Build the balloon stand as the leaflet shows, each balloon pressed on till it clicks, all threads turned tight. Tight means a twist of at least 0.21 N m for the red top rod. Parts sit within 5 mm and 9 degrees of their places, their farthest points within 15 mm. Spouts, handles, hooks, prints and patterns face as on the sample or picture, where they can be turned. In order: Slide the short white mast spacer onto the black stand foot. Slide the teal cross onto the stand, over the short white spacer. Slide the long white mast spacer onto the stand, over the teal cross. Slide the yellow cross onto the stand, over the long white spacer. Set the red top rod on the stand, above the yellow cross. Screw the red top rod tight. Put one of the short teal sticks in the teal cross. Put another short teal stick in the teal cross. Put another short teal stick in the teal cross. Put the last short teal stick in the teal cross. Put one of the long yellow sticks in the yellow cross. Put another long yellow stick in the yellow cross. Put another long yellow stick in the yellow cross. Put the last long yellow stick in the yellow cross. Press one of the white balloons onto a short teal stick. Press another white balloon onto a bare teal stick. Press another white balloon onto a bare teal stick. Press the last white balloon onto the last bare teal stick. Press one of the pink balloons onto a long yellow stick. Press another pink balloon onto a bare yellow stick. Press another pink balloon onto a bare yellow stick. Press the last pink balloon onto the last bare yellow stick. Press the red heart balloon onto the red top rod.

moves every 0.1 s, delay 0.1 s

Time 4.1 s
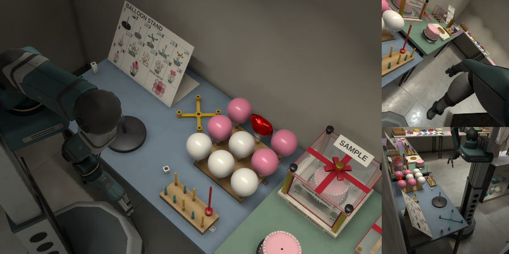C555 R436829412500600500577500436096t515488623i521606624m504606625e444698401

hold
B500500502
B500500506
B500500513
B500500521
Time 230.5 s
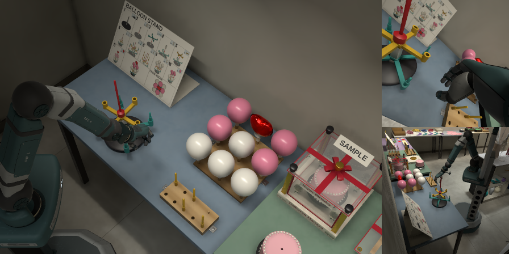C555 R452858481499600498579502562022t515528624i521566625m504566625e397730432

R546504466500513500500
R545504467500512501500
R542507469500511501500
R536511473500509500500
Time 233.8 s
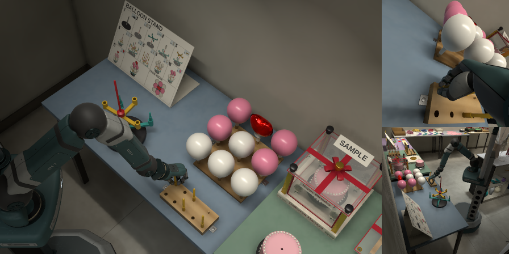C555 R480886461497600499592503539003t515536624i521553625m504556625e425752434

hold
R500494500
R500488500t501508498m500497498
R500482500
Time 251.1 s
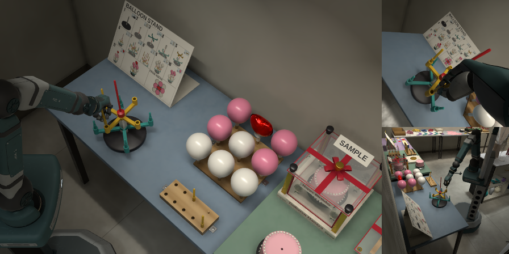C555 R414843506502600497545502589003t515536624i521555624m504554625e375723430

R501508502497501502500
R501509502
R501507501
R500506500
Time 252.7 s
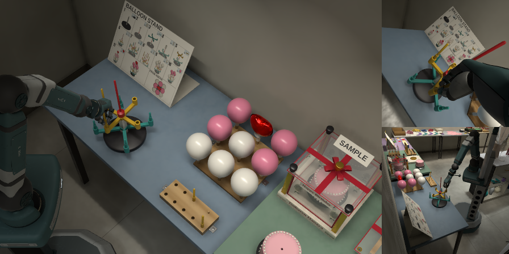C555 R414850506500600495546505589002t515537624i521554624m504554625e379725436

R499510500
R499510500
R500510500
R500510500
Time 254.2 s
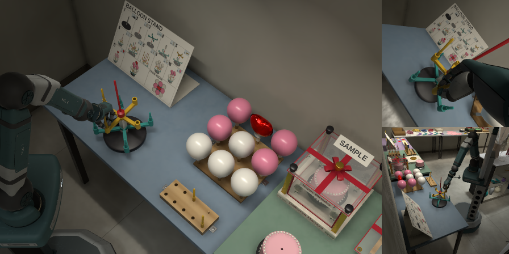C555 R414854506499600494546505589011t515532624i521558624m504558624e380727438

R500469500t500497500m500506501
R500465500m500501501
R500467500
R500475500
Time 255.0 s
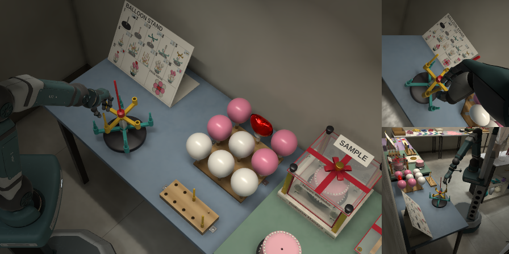C555 R414835506500600495546505589023t515528624i521565625m504566625e373721425

hold
hold
R500494500
R501487499
R505481495500502500500
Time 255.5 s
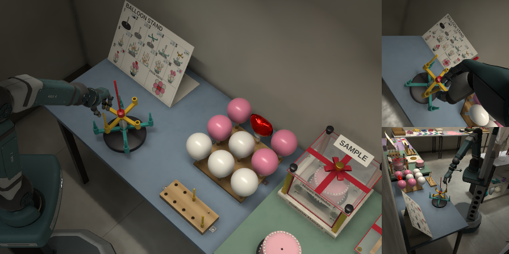C555 R414833506500600495546505589023t515528624i521565625m504566625e372721423

R511480489500504500500
R519484481500507500500
R527491474500510500500
R535500468500512500500
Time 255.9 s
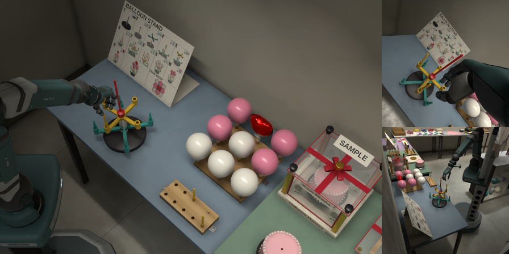C555 R421826499499600495555505584023t515528624i521565625m504566625e369720417

R539507464500514500500
R541510462500515500500
R541513460500515500500
R542514460500515499500
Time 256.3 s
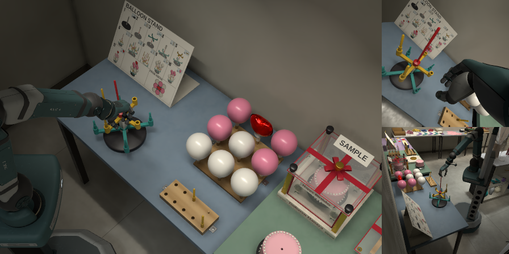C555 R437830484497600496571505570023t515528624i521565625m504566625e371720416

R542514460500515499500
R542514459500515499500
R542514459500514500500
R541514460500514500500
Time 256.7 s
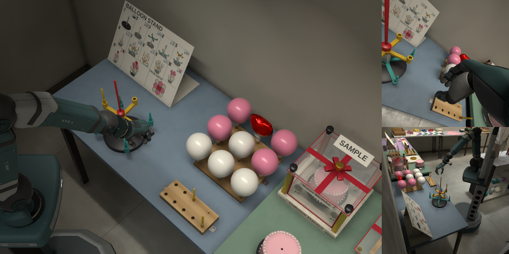C555 R454836468496600497585505553023t515528624i521565625m504566625e379721418

R541514460500513499500
R541514459500513499500
R542513459500513499500
R541513459500512499500
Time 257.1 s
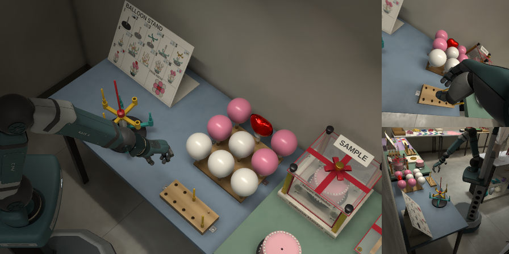C555 R471841452496600498593504536023t515528624i521565625m504566625e390724418

R540514459500512499500
R540514459500511499500
R540515459500511500500
R540517460500510500500
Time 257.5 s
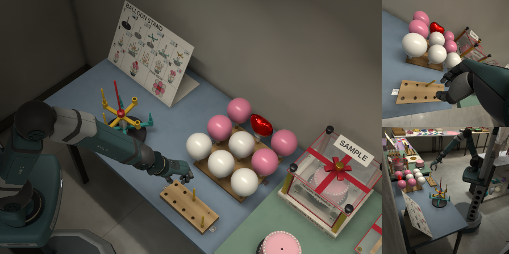C555 R487847436496600499598504519023t515528624i521565625m504566625e403729416

R539519461500509499500
R535524465500508499500
R530529469500507499500
R521532478500504499500
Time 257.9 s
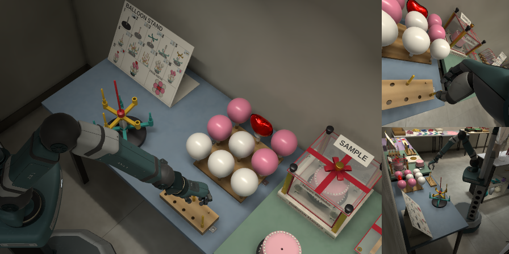C555 R502857422496600500600504507023t515528624i521565625m504566625e416738412

R512533486500502499500
R506531493500501499500
R502528497
R500527499
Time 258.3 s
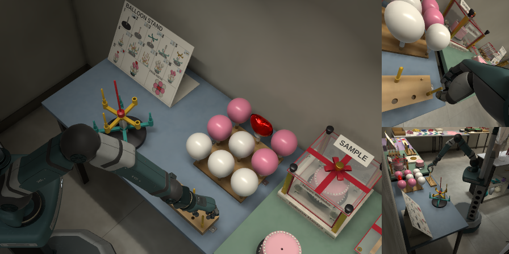C555 R505870419496600500600504505023t515528624i521565625m504566625e425746411

R499527499
R500527499
R500526500
R500521500
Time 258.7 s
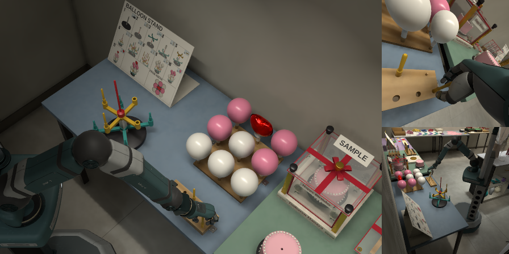C555 R505882419496600500600504505023t515528624i521565625m504566625e432754411

R500516500
R500509500
hold
hold
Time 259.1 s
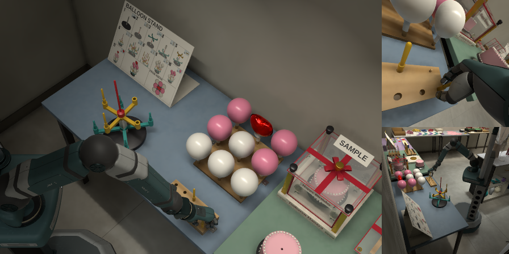C555 R505886419497600500600503505023t515528624i521565625m504566625e434757411

hold
Rt500504500i500496500m500495500
hold
Rt500504500m500495499
Rt500503500i500496500m500495499
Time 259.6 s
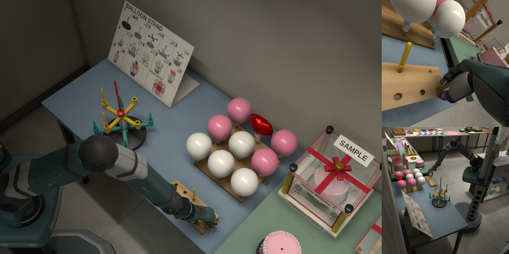C555 R505886419497600500600503505015t516531624i521562625m504561625e434757411

Rt500503500m500495500
Rt500503500i500496500
Rt499503500i500496500m500496500
Rt499504500i500496500m500495500
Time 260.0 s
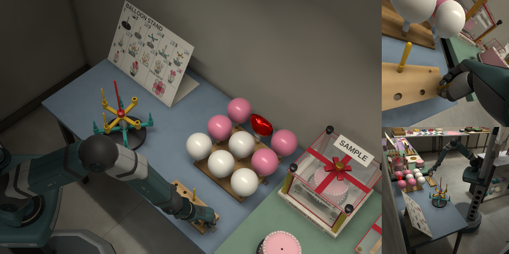C555 R505886419497600500600503505007t515535624i521557625m504556625e434757411

Rt500499500i500495500m500495500
Rt500502499i500499499m500500499
Rt501507498i499497499m500500499
Rt501512497i499496498m500499499
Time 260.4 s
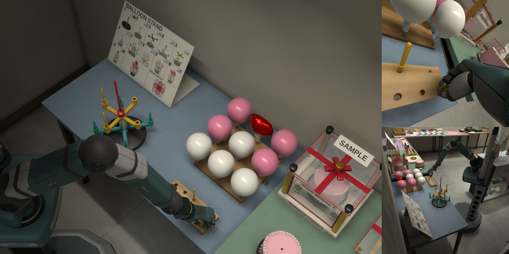C555 R505886419497600500600503505005t515535624i521556625m504555625e434757411

Rt501509497i499496498
Rt500505498
hold
hold
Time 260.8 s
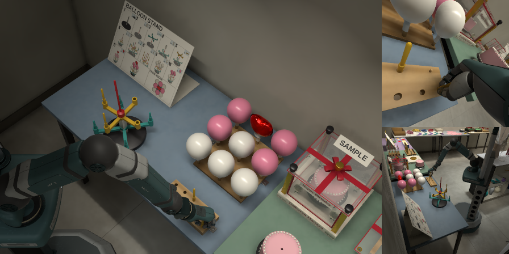C555 R505886419497600500600503505004t516536624i521556625m504554625e434757411

R500494499t500505499i500496499
R500488499
R499482500
R499478501
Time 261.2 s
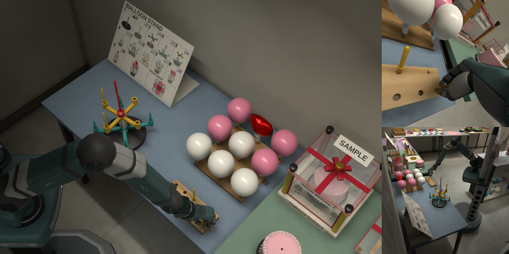C555 R505882419497600500600503505004t515536624i521556625m504554625e432754411

R497473505500499500500
R494468510500498500500
R486467520500495500500
R480468529500493500500
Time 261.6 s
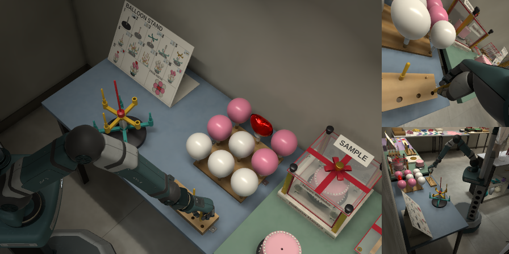C555 R502869423497600500600503508004t515536624i521556625m504554625e423744413

R476472536500492500500
R474476540500490500500t500507498m501498498
R472480543500489500500t500508497i500495498m501497498
R471482545500489501500
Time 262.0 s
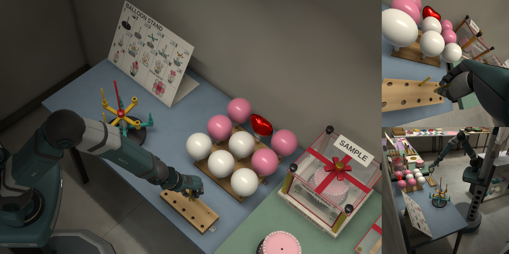C555 R491858439498600499597502522003t516537624i521556625m504555625e412735418

R471482545500489501500
R471482545500488500500i499495498
R470483545500488500500
R470483545500488500500
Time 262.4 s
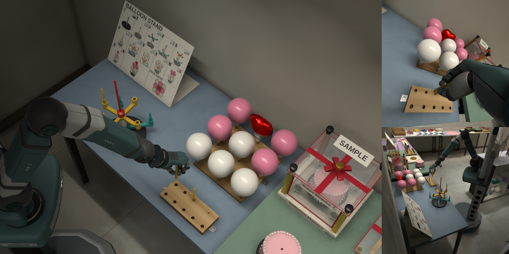C555 R479851457498600498592503539003t516537623i521556625m505555625e402730423

R470483545500488500500
R470483546500488500500
R470483546500488500500
R470483546500488500500
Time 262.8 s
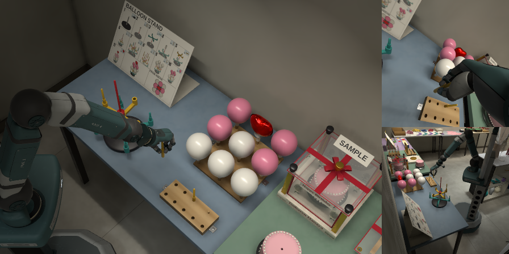C555 R466843476499600497584502555003t516537623i521556625m505555625e393727426

R469482545500488500500
R469483545500487500500
R469485546500487500500
R470488546501488500500
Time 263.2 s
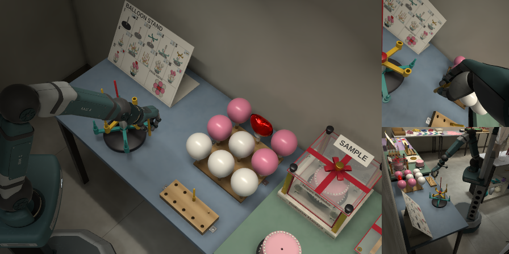C555 R454836494500600496572502570003t516537623i521556625m505555625e386725429

R472495541501490500500
R476503535500491500500
R482512526500493500500
R488518517501496500500t499506499i500496499
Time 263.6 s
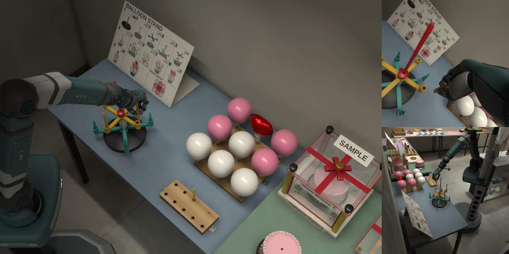C555 R445837508501600496562502579003t516537623i521556625m505555625e386726434

R493519508t499505499m500497499
R497515503t499504499i499497499m500498499
R499508501i499497499
hold
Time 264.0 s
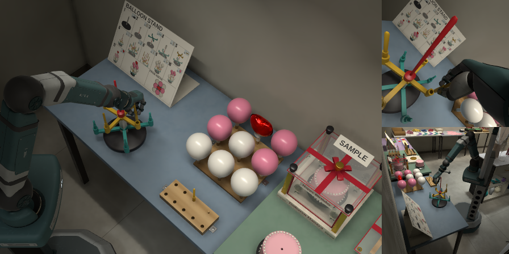C555 R443843511501600497561502579004t515536624i521556625m504555625e388729438

hold
R500500500
R500501500
R500504501500501501500
R500507501
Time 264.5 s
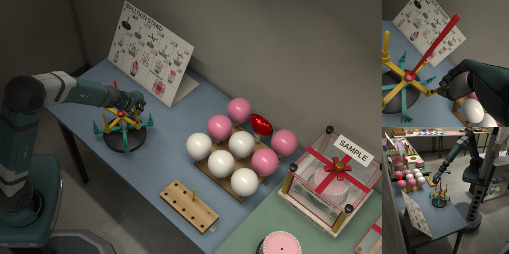C555 R443844511501600497561502579004t515536624i521556625m504555625e388729439

R501508501500501501500
R501507500
R500506500
R500505500
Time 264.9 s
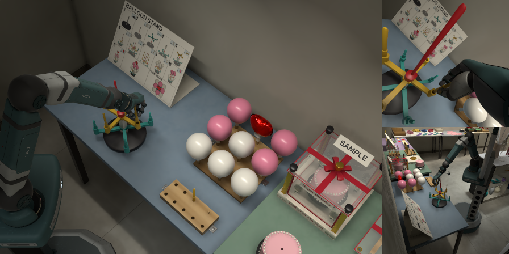C555 R443847511500600497562502578004t515536624i521556625m504555625e390730440

R500505500
R500505499
hold
Rt500506498
